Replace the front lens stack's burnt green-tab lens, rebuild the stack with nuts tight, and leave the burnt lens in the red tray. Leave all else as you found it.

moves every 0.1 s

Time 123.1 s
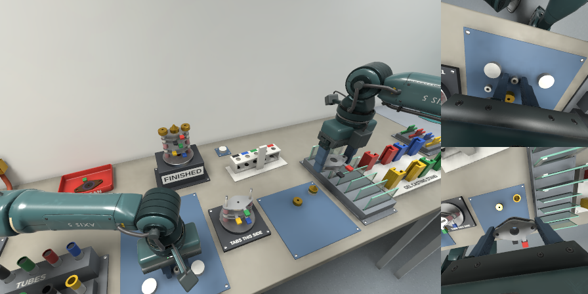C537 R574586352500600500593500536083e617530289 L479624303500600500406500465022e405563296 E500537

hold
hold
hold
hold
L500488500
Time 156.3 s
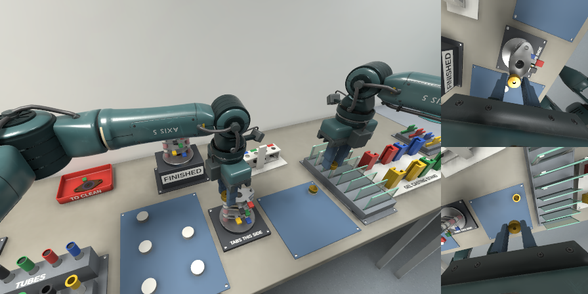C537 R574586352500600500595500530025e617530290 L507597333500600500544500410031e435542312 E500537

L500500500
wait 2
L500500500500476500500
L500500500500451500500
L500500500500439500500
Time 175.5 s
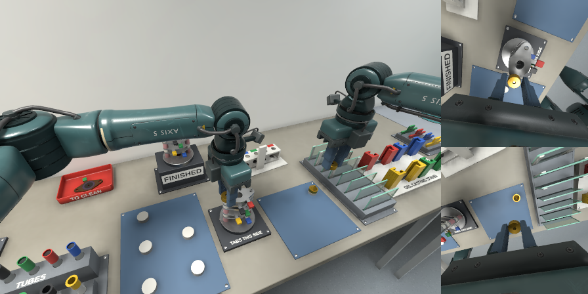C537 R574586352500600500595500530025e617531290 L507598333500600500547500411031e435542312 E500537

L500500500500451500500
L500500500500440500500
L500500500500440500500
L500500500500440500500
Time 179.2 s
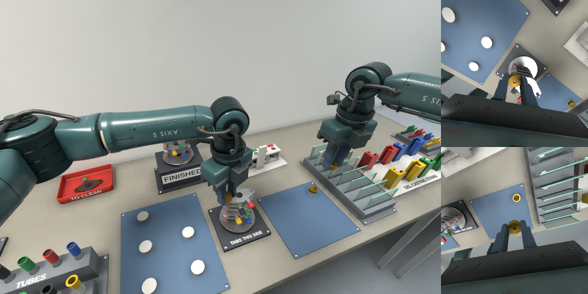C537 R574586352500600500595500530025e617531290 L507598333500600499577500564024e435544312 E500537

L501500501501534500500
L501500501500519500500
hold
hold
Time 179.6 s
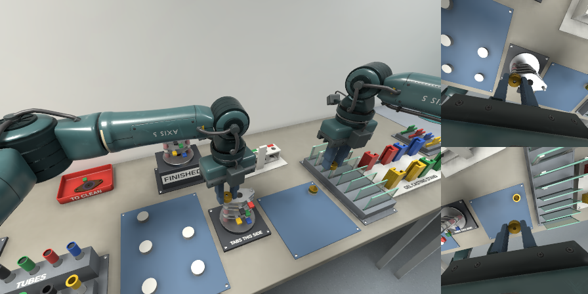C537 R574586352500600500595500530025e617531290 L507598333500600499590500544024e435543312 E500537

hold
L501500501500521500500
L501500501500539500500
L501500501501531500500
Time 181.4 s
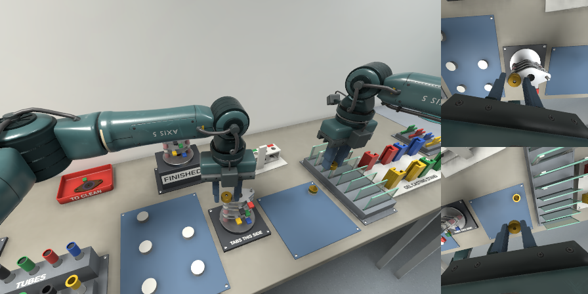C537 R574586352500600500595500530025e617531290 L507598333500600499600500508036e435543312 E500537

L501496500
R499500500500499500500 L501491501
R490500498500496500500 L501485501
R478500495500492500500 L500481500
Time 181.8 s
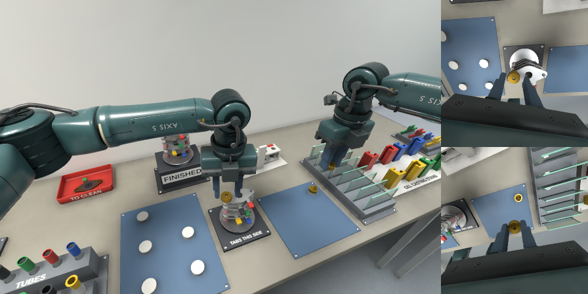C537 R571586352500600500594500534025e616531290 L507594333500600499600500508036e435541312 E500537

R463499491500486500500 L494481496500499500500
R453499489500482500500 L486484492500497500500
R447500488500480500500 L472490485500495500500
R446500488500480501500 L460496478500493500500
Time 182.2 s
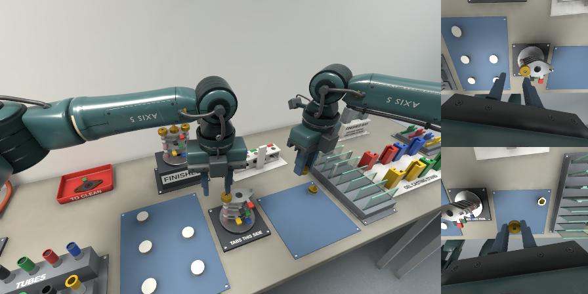C537 R551586347500600500582500557025e610530296 L499588329500600500599500513036e429538311 E500537

R446500487500480501500e472496520 L453499475500492500500
R446500487500480500500e469496520 L452500474500492500500
R447501488500481500500e467497519 L452501473500492500500
R450505489500483501500 L452501473499491500500
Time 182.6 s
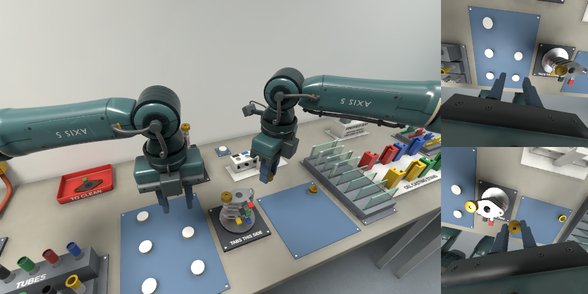C537 R529587342500600500563500578025e597529304 L479588318500600500597500525036e408538303 E500537

R466509492500488501500 L452501474499491500500
R483514496500494500500 L454500475499492500500
R495511499500498500500 L465500480500494501500
L476500487500496501500
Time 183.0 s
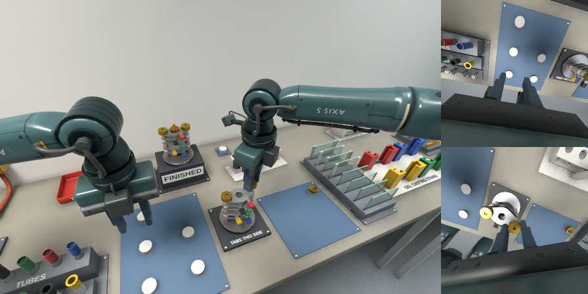C537 R522591340500600500556500583025e590531308 L462588308500600500594500535036e391539290 E500537

R501501500 L487501493
hold
L500500500
hold
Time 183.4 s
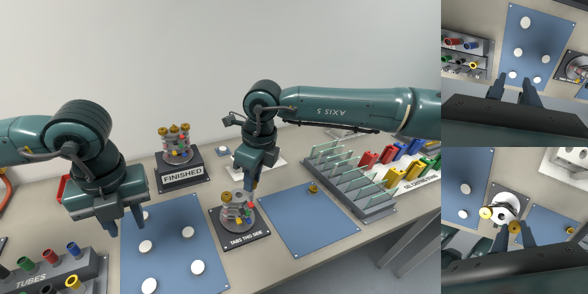C537 R522591340500600500556500583025e590531308 L460588307500600500593500536036e388539286 E500537

hold
hold
R501502500
R501504501
R501505500
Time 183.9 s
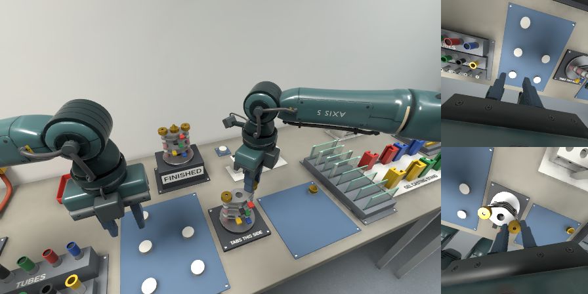C537 R522592340500600500556500583025e591532308 L460588307500600500593500536036e388539287 E500537

R500505500
R500504500
R500503500
hold
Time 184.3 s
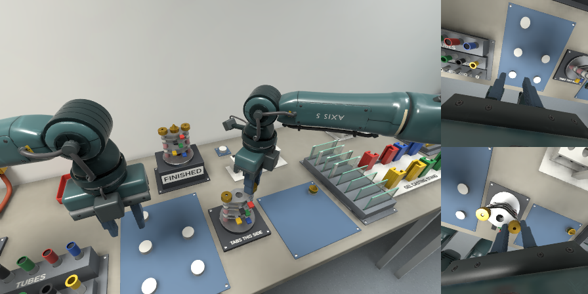C537 R522594340500600500556500583025e591532308 L460588307500600500593500536036e388539287 E500537

hold
hold
R500502500
R500504500500504500500
R500503500500523500500
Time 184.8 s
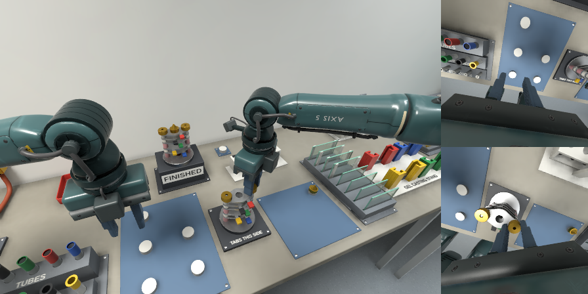C537 R522595340500600500561500580025e591533308 L460588307500600500593500536036e388539287 E500537

R500501500500544500500
R500500500500555500500
R500500500499557500500e499495500
R500500500499557500500
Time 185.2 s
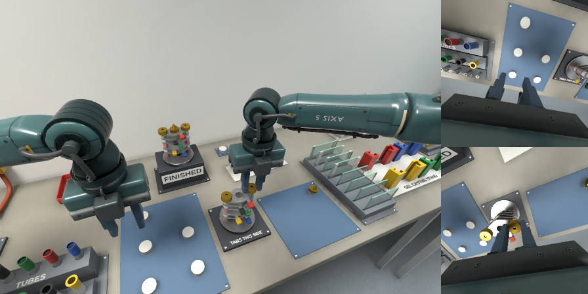C537 R522595340500600500599500514025e591532308 L460588307500600500593500536036e388539287 E500537

R501500500500558499500
R501500500500558499500
R501501500499558499500
R501501500499557500500e499496500
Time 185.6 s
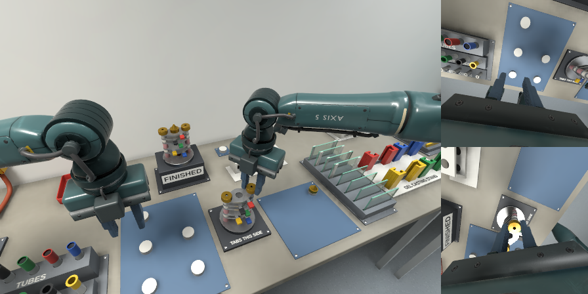C537 R522595340500600500577500436025e590531308 L460588307500600500593500536036e388539287 E500537

R501501500500558499500
R501501500500558499500
R501501500499557499500
R501501500499557500500e498494500
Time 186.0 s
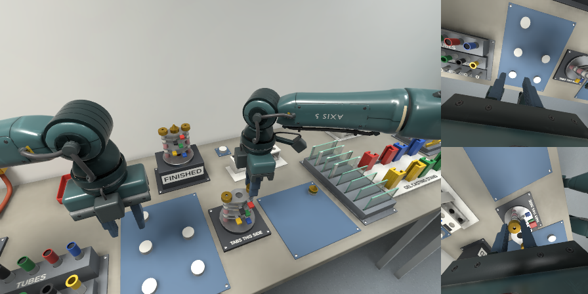C537 R522595340500600500504500400025e590530308 L460588307500600500593500536036e388539287 E500537

R501501500499558499500
R501501499500557499500
R501501499500558499500
R501501499499558500500
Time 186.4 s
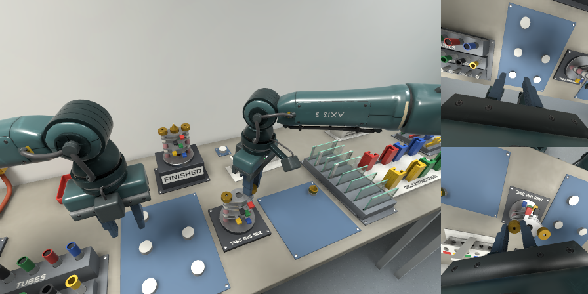C537 R522595340500600500429500430025e590527308 L460588307500600500593500536036e388539287 E500537

R501501499499558500500
R501501499499557499500
R501501499499557499500e497493500
R501501499499558499500
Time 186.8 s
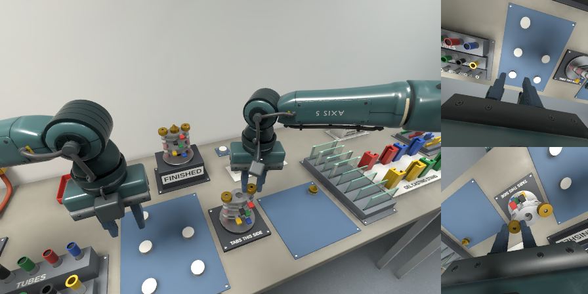C537 R522595340500600500400500505025e589526307 L460588307500600500593500536036e388539287 E500537

R501501499499558499500
R501501499499558499500
R500501499499557499500
R500501499499558499500e497491499
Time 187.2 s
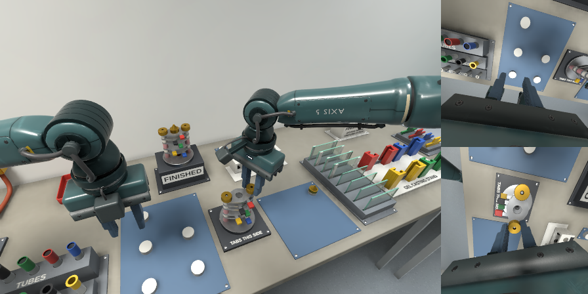C537 R522595340500600500437500577025e589524307 L460588307500600500593500536036e388539287 E500537

R500501499499557499500
R500501499499558499500
R500501499499554500510
R500501499499534500506
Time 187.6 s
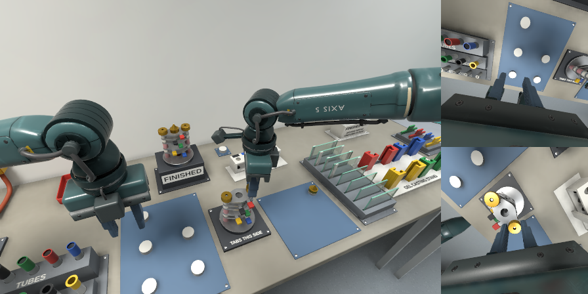C537 R522596340500600500510500600031e587520307 L460588307500600500593500536036e388539287 E500537

R500501500500513500500
hold
R500499500500500500500
hold
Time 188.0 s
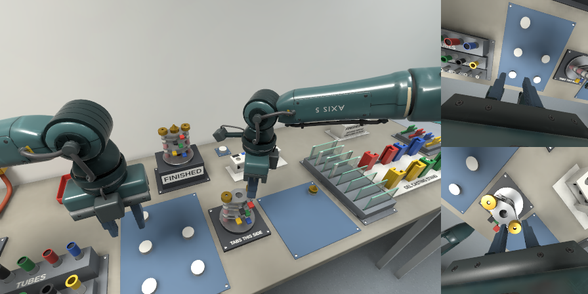C537 R522595340500600500515500599031e587520307 L460588307500600500593500536036e388539287 E500537

hold
hold
R500500500500475500500
R500500500500450500500
R500500500500439500500
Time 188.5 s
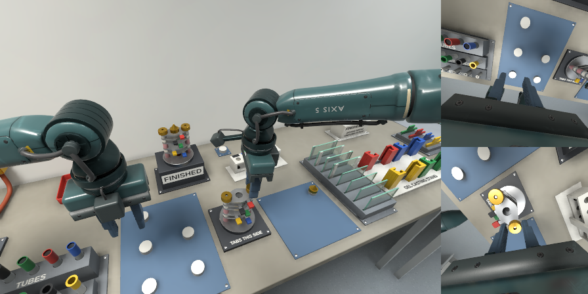C537 R522595340500600500480500598031e588522307 L460588307500600500593500536036e388539287 E500537

R500500500501439501500
R500500500501439501500e502504500
R501500500500439500500
R500500500500438500500
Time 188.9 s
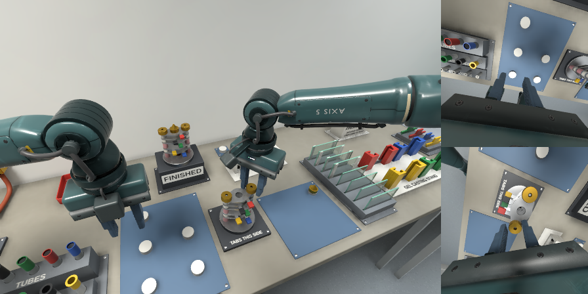C537 R522595340500600500412500547031e589524307 L460588307500600500593500536036e388539287 E500537

R500500500500438501500
R500500500501438501500
R500500500501438500500
R500500500500438500500e501502500
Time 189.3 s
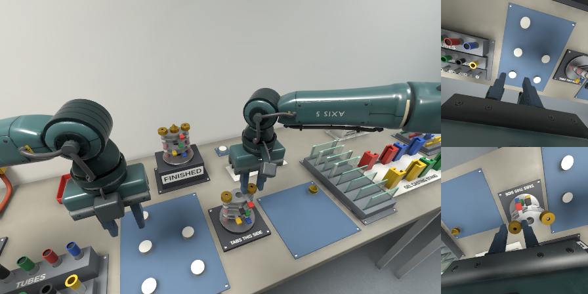C537 R522595340500600500408500460031e589527308 L460588307500600500593500536036e388539287 E500537

R500500500500439500500
R500500500500439501500
R500500500500438501500
R500500501500438501500
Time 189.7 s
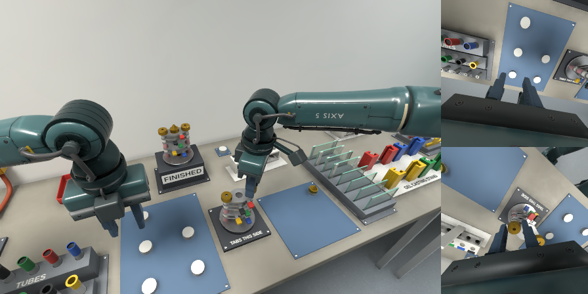C537 R522595340500600500473500404031e590529308 L460588307500600500593500536036e388539287 E500537

R500500501501439500500
R500500500501439500500e500500500
R500500500500438500500
R500500500500438500500
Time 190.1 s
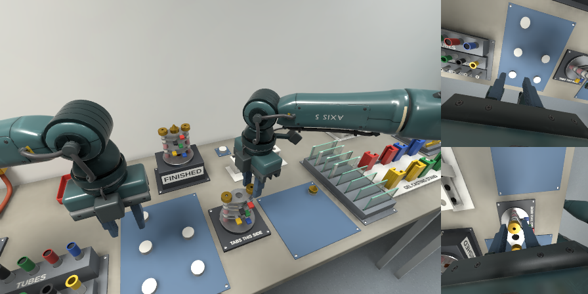C537 R522595340500600500558500419031e590530308 L460588307500600500593500536036e388539287 E500537

R500500500500438501500
R500500500500439501500
R500500500500438500500
R500499500500438500500e500500500
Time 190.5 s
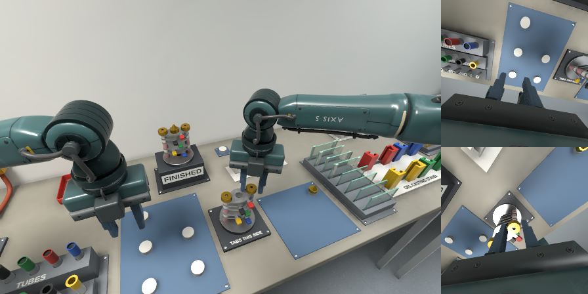C537 R522595340500600500600500494031e590532308 L460588307500600500593500536036e388539287 E500537

R500500500500438500500
R500500500500439501500
R500500500500443501490
R500500500501463500500
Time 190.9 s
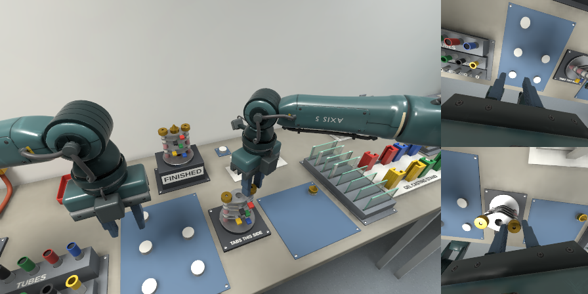C537 R522595340500600500569501573031e591534308 L460588307500600500593500536036e388539287 E500537

R500500500501486500500
hold
R500500500500504500500
R500500500500525500500
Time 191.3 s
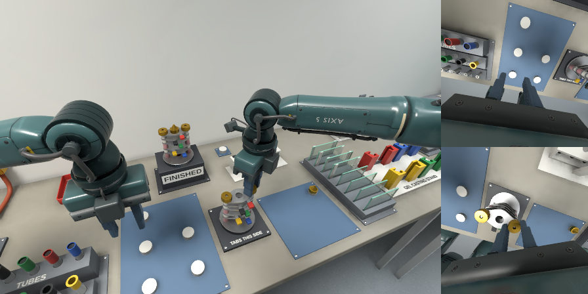C537 R522595340500600500561500580025e591534308 L460588307500600500593500536036e388539287 E500537

R500500500500547500500e499495500
R500500500499559499500
R500500500499561499500
R500500500500562500500
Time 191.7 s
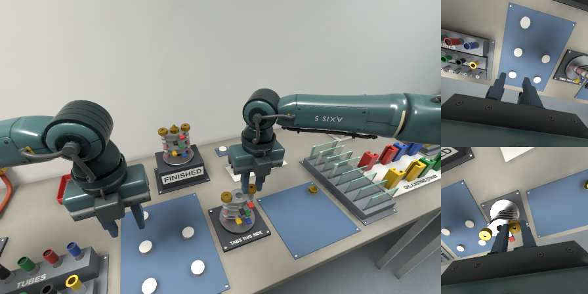C537 R522595340500600500599500516025e590532308 L460588307500600500593500536036e388539287 E500537

R501500500500562500500
R501500500500562500500e499496500
R501500500499562500500
R501500500499562499500
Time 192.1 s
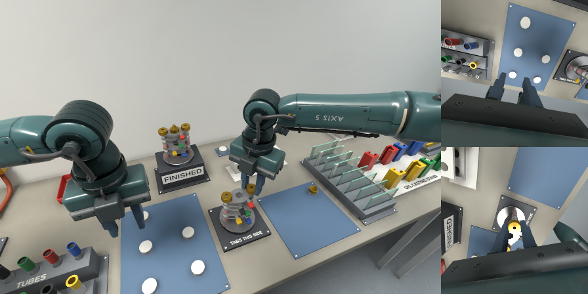C537 R522595340500600500574500433025e590531308 L460588307500600500593500536036e388539287 E500537

R501500500499562499500e498494500
R501500500500562499500
R501500500500561499500
R501500500499561499500
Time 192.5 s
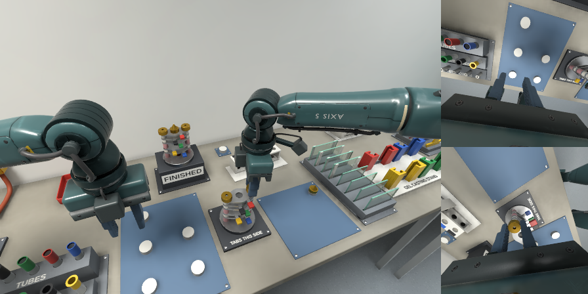C537 R522595340500600500494500400025e590529308 L460588307500600500593500536036e388539287 E500537

R501501499499562499500
R501501499499562499500e500494499
R501501499499562499500
R501501499499562499500
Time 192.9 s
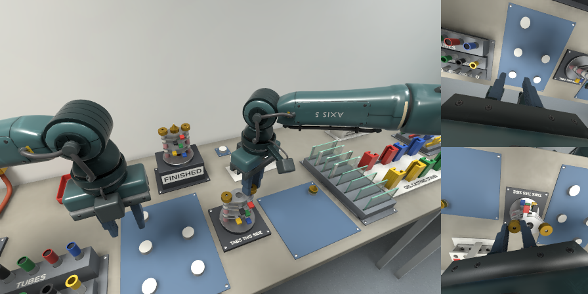C537 R522595340500600500418500442025e589527308 L460588307500600500593500536036e388539287 E500537

R501501499499561499500
R501501499499562500500e499493499
R501501499499562499500
R501501499499562499500
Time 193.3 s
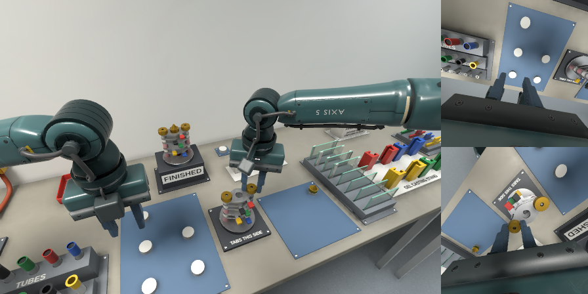C537 R522595340500600500404500527025e589525307 L460588307500600500593500536036e388539287 E500537

R500501499499561499500
R500501499500562499500
R500501499499562499500
R500501499499562500500e497491499
